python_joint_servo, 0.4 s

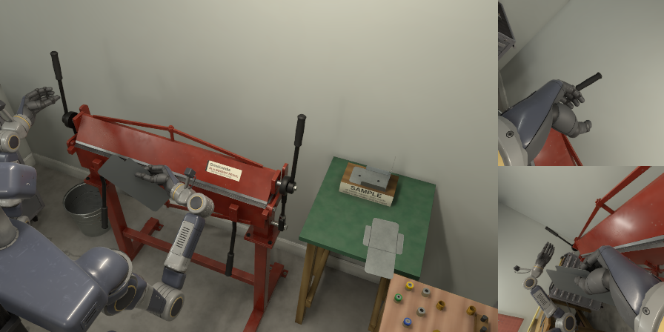R joints 11 31 -8 91 88 -79 42, 488 -10 953, -38 92 10, 91 39 -13, 0, tips 15 42 123, 20 52 125, 4 50 125, -12 49 120, -26 49 109. L joints 40 43 -12 108 24 -59 90, 592 382 1084, 90 -44 5, -44 -90 3, 40, tips 15 -19 125, 21 -74 125, 4 -74 125, -12 -75 121, -28 -77 109. Torso joints 407. Base. Camera -290 -723 1945, 66 28 -69, 39 -92 0
right.servo_j([0.190, 0.540, -0.136, 1.590, 1.542, -1.387, 0.725])
right.gripper.move(0.000)
right.move_thumb(0.015, 0.042, 0.123)
right.move_index(0.020, 0.052, 0.125)
right.move_middle(0.004, 0.050, 0.125)
right.move_ring(-0.012, 0.049, 0.120)
right.move_little(-0.026, 0.049, 0.109)
left.servo_j([0.705, 0.758, -0.215, 1.887, 0.418, -1.027, 1.562])
left.gripper.move(0.040)
left.move_thumb(0.015, -0.019, 0.125)
left.move_index(0.021, -0.074, 0.125)
left.move_middle(0.004, -0.074, 0.125)
left.move_ring(-0.012, -0.075, 0.121)
left.move_little(-0.028, -0.077, 0.109)
torso.move(0.407)
base.move(0.000, 0.000, 0.000)

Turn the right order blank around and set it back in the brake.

right.servo_j([0.156, 0.454, -0.078, 1.548, 1.789, -1.414, 0.726])
right.move_thumb(0.019, 0.070, 0.109)
right.move_index(0.019, 0.035, 0.117)
right.move_middle(0.005, 0.042, 0.121)
right.move_ring(-0.012, 0.048, 0.119)
right.move_little(-0.027, 0.049, 0.109)
left.servo_j([0.805, 0.675, -0.204, 2.029, 0.842, -1.180, 1.387])
left.move_ring(-0.012, -0.074, 0.122)
left.move_little(-0.027, -0.078, 0.109)
base.move(0.000, 0.000, -0.001)
